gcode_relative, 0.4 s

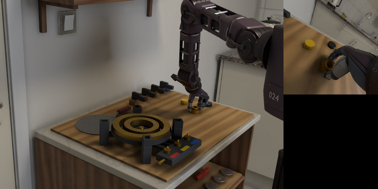R -59 -587 27, 2 -13 -99, -98 -17 0, 41, tips 13 12 104, 20 66 105, 5 66 105, -8 33 53, -17 33 48. Base. Camera 846 595 613, -45 -82 -34, -88 46 5

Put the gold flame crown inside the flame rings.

G91 G1 X19.2 Y9.3 Z40.5 A0.1 B-0.1 C2.5 S26.5
M100 (thumb) 0.1 1.6 0.0
M100 (index) -0.2 -1.4 -0.2
M100 (middle) 0.0 -1.5 0.0
M100 (ring) 0.1 0.0 -1.4
M100 (little) 0.0 0.1 -2.7
